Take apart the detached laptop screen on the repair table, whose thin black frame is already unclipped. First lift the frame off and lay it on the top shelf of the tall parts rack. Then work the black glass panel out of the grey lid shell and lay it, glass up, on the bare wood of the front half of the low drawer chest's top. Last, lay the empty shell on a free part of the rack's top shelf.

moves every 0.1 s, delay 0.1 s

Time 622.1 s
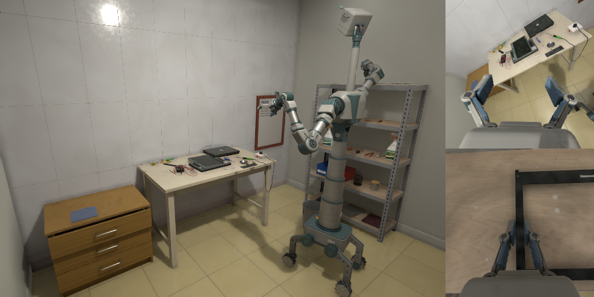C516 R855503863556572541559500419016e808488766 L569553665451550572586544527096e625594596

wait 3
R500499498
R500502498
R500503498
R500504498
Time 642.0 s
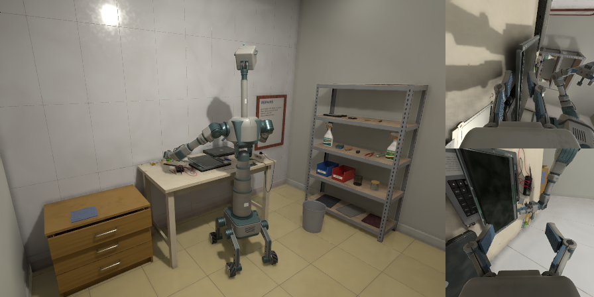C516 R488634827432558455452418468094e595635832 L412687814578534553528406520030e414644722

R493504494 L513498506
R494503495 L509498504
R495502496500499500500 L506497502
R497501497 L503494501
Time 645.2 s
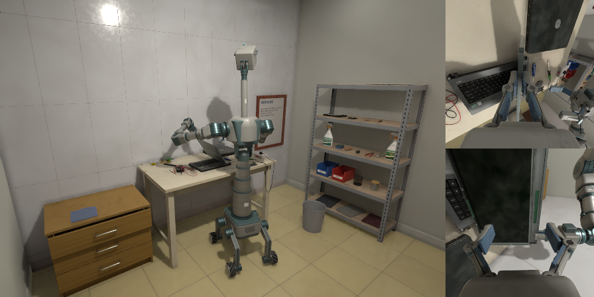C516 R483637825433558454452418468094e592636831 L441639834539588526573453550008e407616745

L531481519490500516500
L532484520490500516500
L532487520491500515500e530475548
L529490518492500513500e529470541
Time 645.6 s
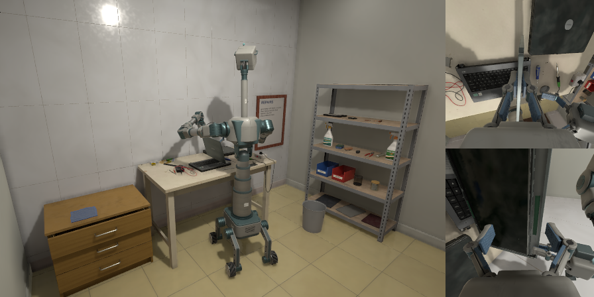C516 R483637825432558454452418468094e592636831 L454633843517598510581480555008e418607767

L526493515493500512500e527468533
L521495512495499510500e525471527
L518496510496500508500e523476521
L515497508497500506500e522480519
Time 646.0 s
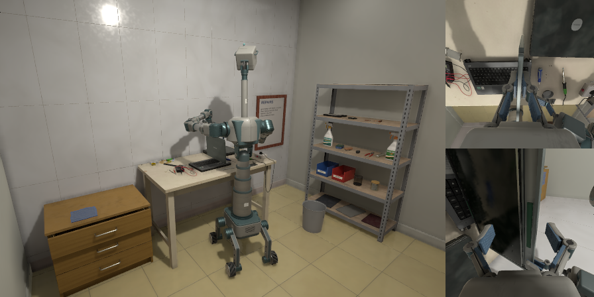C516 R483637825432558454452418468094e592636831 L464632849501600499583499556008e428594779

L514497507497500506500e522482517
L513497507497500506500e523483516
L513498507497500506500e525483516
R501498499 L512498506498500506500
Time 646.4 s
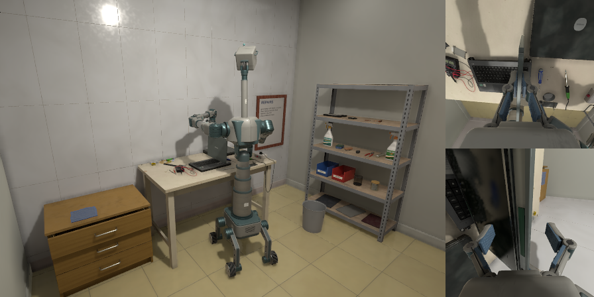C516 R483637825432558454452418468094e592636831 L469632853492599493582510556008e437586785

L510498505498500505500
L507499503499500503500
L504499501500500502500e510496506
Le507495503
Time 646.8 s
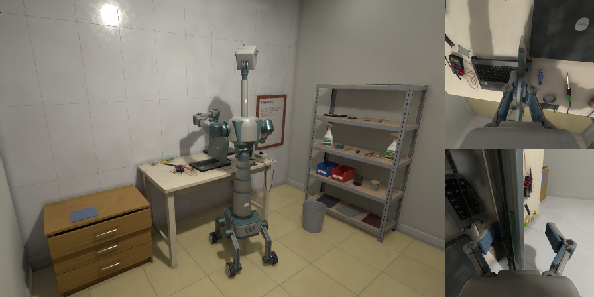C516 R483637825432558454452418468094e592637832 L473632855487599490582516555008e444584789

hold
L498497498502500499500
L496497496502500498500e495496498
L492497493503499497500
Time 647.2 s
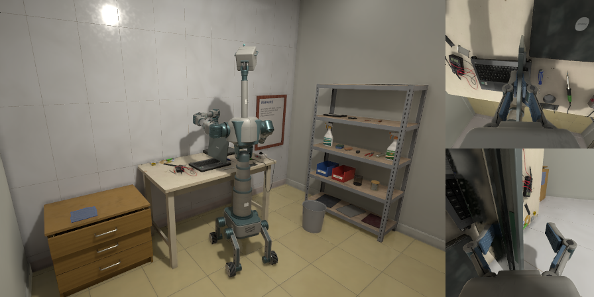C516 R483637825432558454452418468094e592637832 L472632855489599491582515555008e442583788

L489497490504499495500
L485497488505500493500
L483497487506500492500
L481498487506500491500
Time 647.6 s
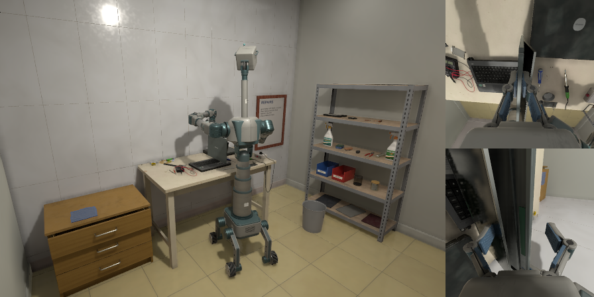C516 R483637825432558454452418468094e592637832 L466632850498600498582503556008e430584780

L482498486506500491500
L482499486506500491500
L483500487506500491500
L485500489505500492500
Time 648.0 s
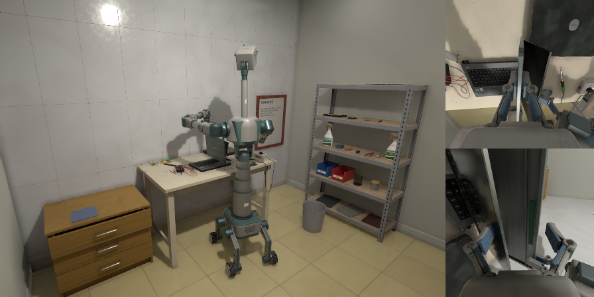C516 R483637825432558454452418468094e592637832 L458632845512599508582486556008e418588769

L489500491504500494500
L493499493502500496500
L496498495501500498500
hold
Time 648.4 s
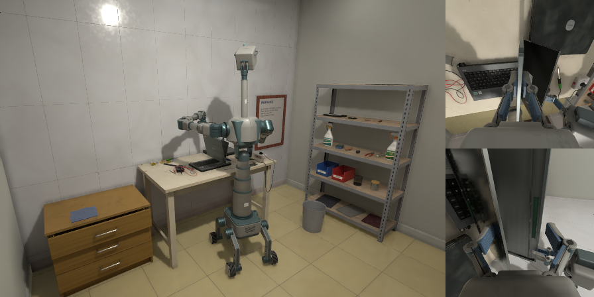C516 R483637825433558454452418468094e592637832 L454633842518598512580479556008e413590763

hold
hold
R503500500501500499500
R505502502502500497485
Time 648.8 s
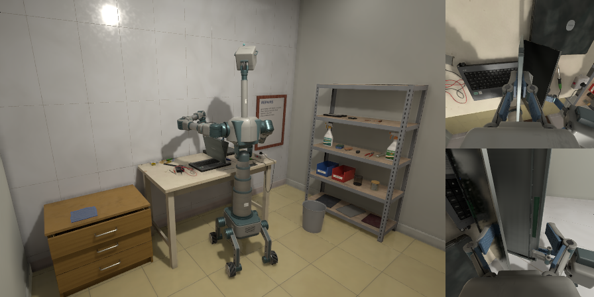C516 R483637825433558454452419467094e592636832 L454633842518598512580479556008e413590762

R509505504504500495500
R511508506505500492470
R513509507506500490500
R513510507507500490482
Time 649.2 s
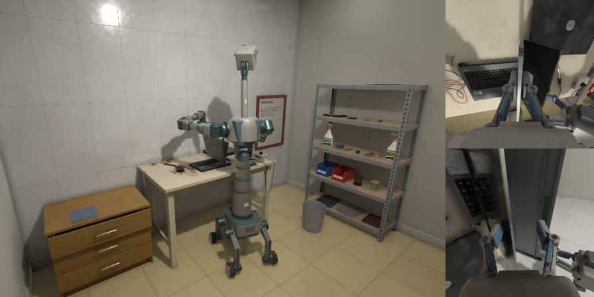C516 R487641828440568459443427462063e593633833 L454633842518598512580479556008e413590763

R514510507508500490500
R514511507507500489474
R515510508507501489500
R514511508507500490473
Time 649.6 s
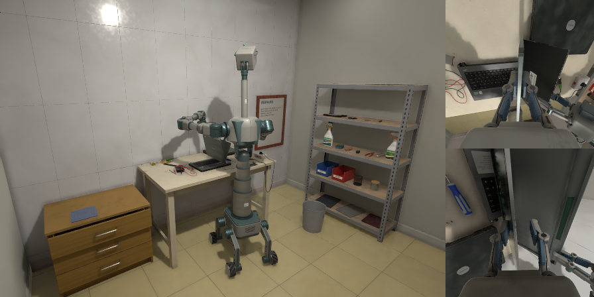C516 R493646832451581467433441455029e594628835 L454633842517598512581479555008e413590763

R513510507506500492500
R511508505504500494478
R508506503502500496500
R505503502
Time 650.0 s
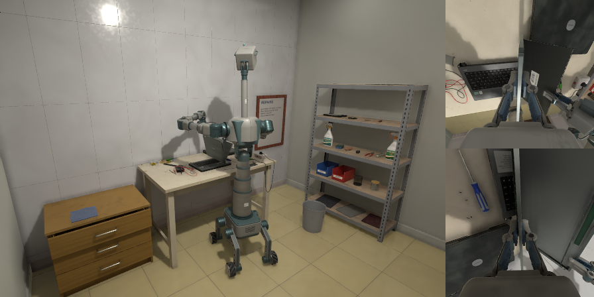C516 R497650834459587473428451451005e595627836 L454633842517598512581479555008e414590763

R503501500500500499500
hold
hold
R502497500
R504493501
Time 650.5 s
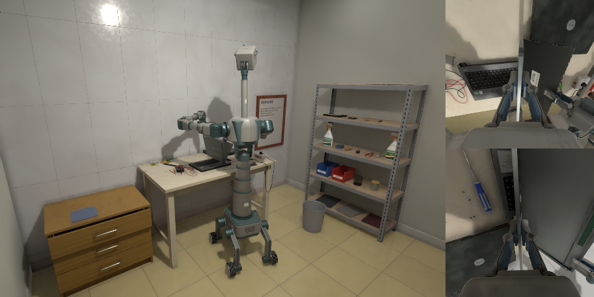C516 R498650835459587473428451451005e596627836 L454633842517598512581479555008e414590763

R507486503
R509479504
R512473507499502501500 L501495499
R516470511498505502500 L501491499
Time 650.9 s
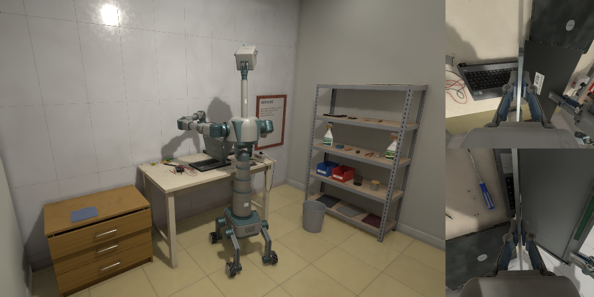C516 R502642838459587473426451453005e597623837 L454632842517598512581479555008e413590762

R520468517496511502500 L500484498
R523469521494517503500 L499478497500500500500
R526468525491522504500 L496471495501500501500
R527469527489525504500 L492467492502501503500
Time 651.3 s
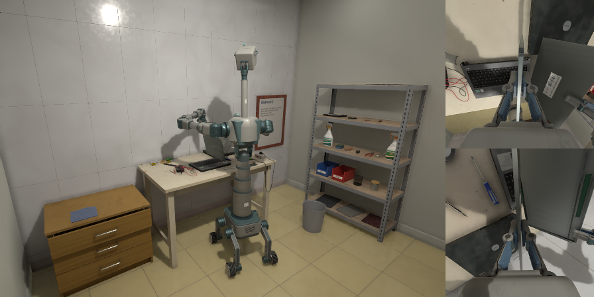C516 R510631847451584475420446475005e607618838 L452624841516598513581479555008e413587762

R526471527488526504500 L487463489504501504500
R523474525488526505500 L483462487505501505500
R520476522487526505500 L480462485506502506500
R518479519486526506500 L481462485507502506500
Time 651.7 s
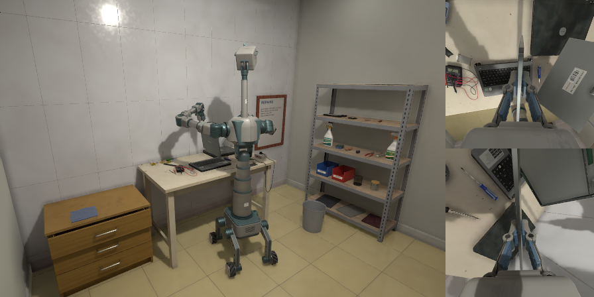C516 R520620858438576482422440518005e617616836 L445609837508598521584482551008e410580755

R517482516485525506500 L482463485507502506500e494485483
R515484515484524507500 L484465485507502507500e495484483
R513485513484524507500 L486467486508502507500
R512488511483524507500 L488470487508502507500
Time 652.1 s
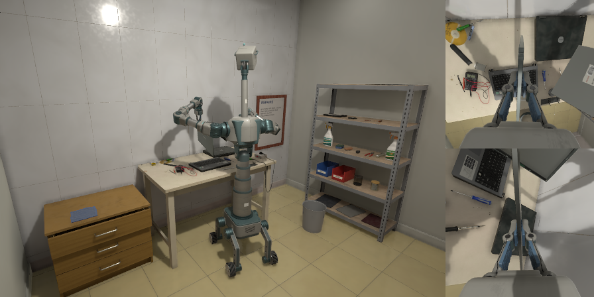C516 R526614865426567490441444558005e626616833 L438595831498595532587486546008e407574746

R510490510482523508500 L489472487507502507500
R509491509482522509500 L491473488507502507500
R507493506482521509500 L493474489507503507500
R506494504482521509500 L494475489507503507500
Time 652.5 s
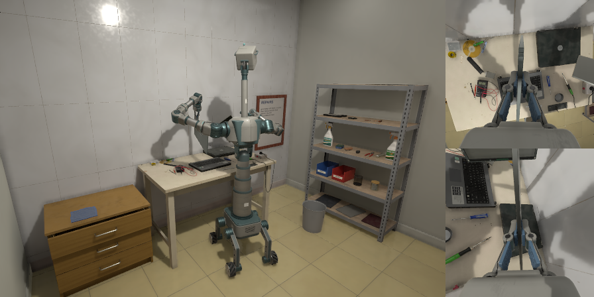C516 R530611870416555500476463589005e633617828 L434583825487589544591492541008e406571740

R505496503481521510500 L495476489508502507500
R505498502480520511500 L497478490508502507500
R504499501480519511500 L498480491507502506500
R503500500480519511500 L499483493505502505500
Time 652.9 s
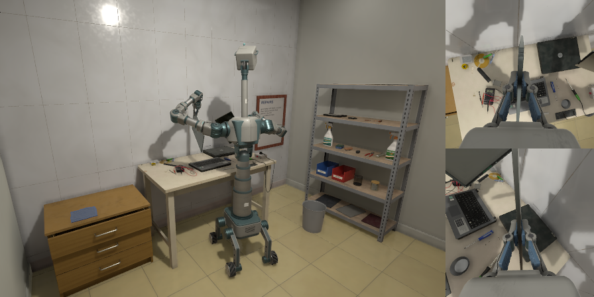C516 R532611871411545510505487599005e640619824 L432575822480582554592497538008e405570735

R501501499480518512500 L499487495504501504500
R501502498480517513500 L500491496
R501503497479516514500 L500495497501500501500
R500504496479516514500
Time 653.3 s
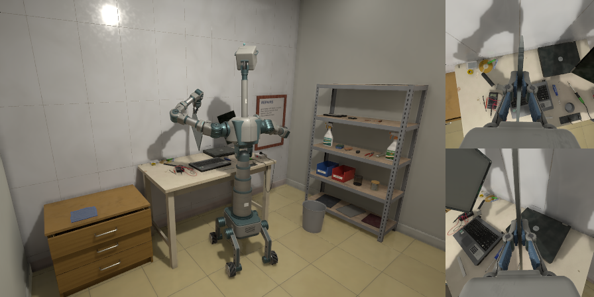C516 R532613871408533522530521593005e646621818 L432572821478579557593500537008e405569734

R499505495479516514500
R499505494479515515500
R499506493479514516500
R499507493479513516500
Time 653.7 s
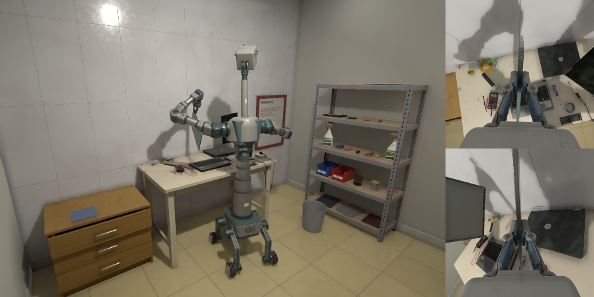C516 R532616870409522534541556572005e650623814 L432572821477579557593500537008e404569734

R499507493479512517500
R498507493479512518500
R498507492479512519500
R498507492479511519500
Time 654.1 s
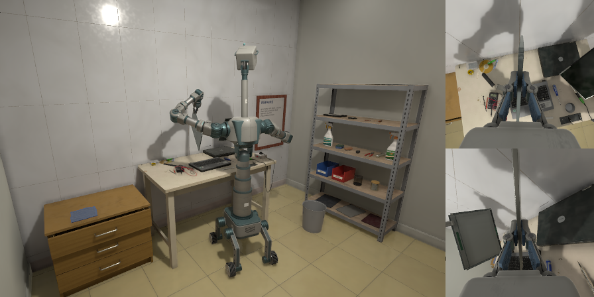C516 R531620867412512545534584543005e648636807 L432572821478579557593500537008e404569734

R499508492479510520500 L501498498
R500507493480509520500
R501506493483508519500
R501505494486507516500
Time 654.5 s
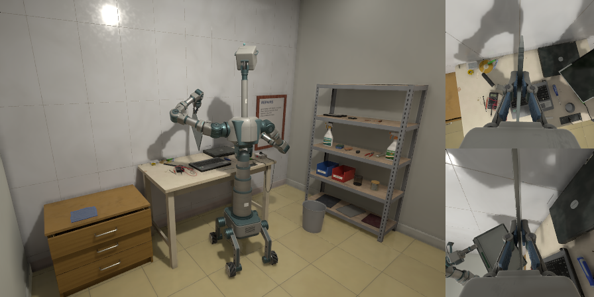C516 R532624865417504555512599511005e637657795 L432572821478579557593500537008e405569734

R500503495490505512500
R500500497494503508500
hold
R500498499500500502500
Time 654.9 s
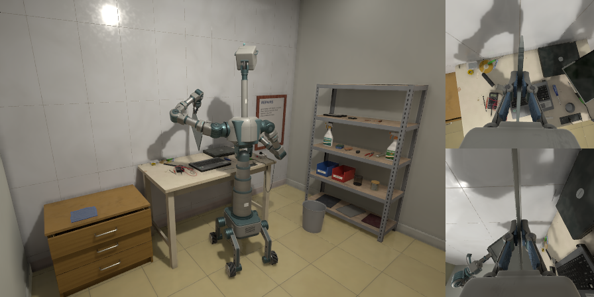C516 R532625864420501560501600500005e630664789 L432572821478579557593500537008e405569734

hold
R501498498
hold
hold
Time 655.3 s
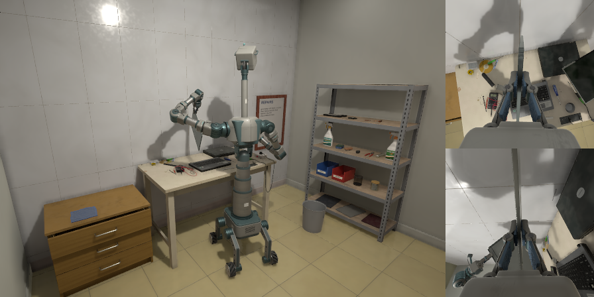C516 R532625864420501559500600499005e630665789 L432572821478579557593500537008e405569734

R500497498
L500497498
hold
hold
hold
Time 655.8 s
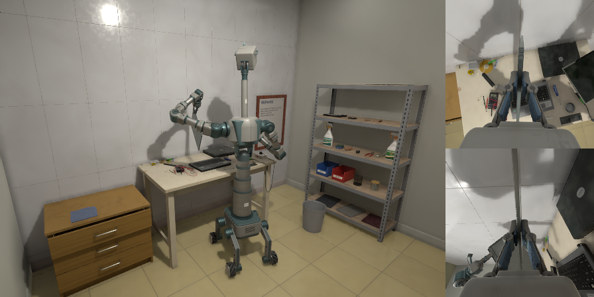C516 R532625864420500559500600499005e630665789 L432572821478579557593500537008e404569734

R501497499501500501500 L502498498 B498502501
B494508505
B487517511
R497496495 B480526516
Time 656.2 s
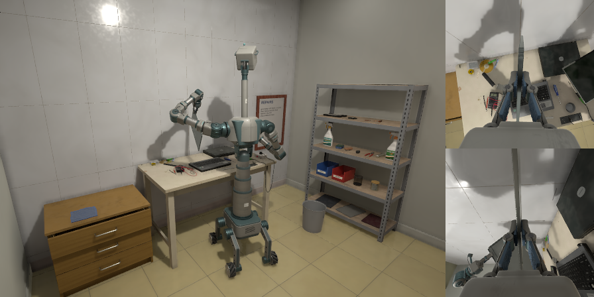C516 R530625863419500558500600499005e627665787 L431572819477579556592500538008e402569728

B473534521
B468540526
B463545529
B460548532
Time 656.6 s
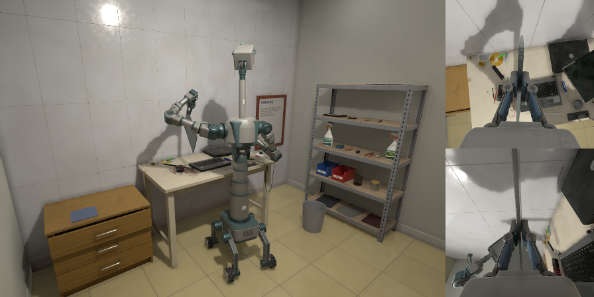C516 R511625844415500553500600500005e611665774 L414572793473579555590500544008e392570698

B457550534
B456551535
B457551534
B459549533
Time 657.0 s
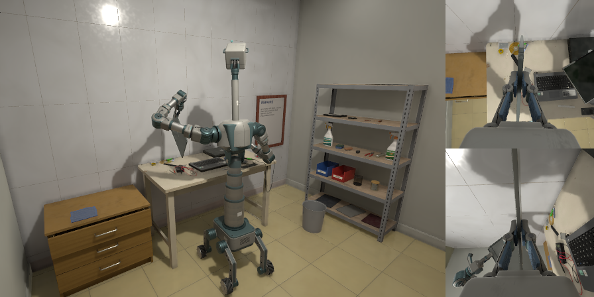C516 R486625814410500544500600500005e594665756 L395572754468579552585500553008e383569659

B462546531
B466541528
B471535523
B476529518
